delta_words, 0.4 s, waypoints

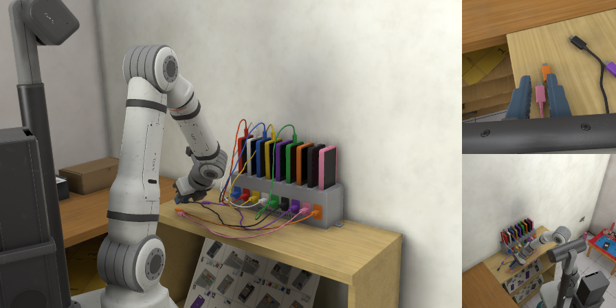R -167 478 1396, -48 64 60, 78 0 63, 18. Camera 532, -1 24 97, 100 4 0

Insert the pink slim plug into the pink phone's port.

R left 1 down 41 near 2 tipaway 0
